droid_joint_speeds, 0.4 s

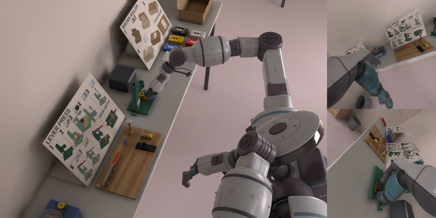R joints 105 97 -74 106 120 -42 -76, 651 -570 30, 43 -12 -90, 46 88 10, 18, tips 17 32 153, 23 85 154, 9 54 84. L joints 161 45 -63 141 110 -107 99, 391 88 346, 0 0 -100, -100 0 0, 119, tips 21 14 152, 30 -130 154, 6 -130 154. Torso joints 277. Base. Camera 497 734 1460, 4 -65 -76, -100 -6 -1

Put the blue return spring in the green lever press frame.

[0.02, 0.01, 0.10, 0.03, -0.08, -0.07, 0.16, 0.84, 0.007, -0.002, 0.000, 0.000, 0.000, 0.003, -0.001, -0.002, 0.016, 0.00, 0.00, 0.00, 0.00, 0.00, 0.00, 0.00, 0.00, 0.000, 0.000, 0.000, 0.000, 0.000, 0.000, 0.000, 0.000, 0.000, 0.000, 0.000, 0.000, 0.000]
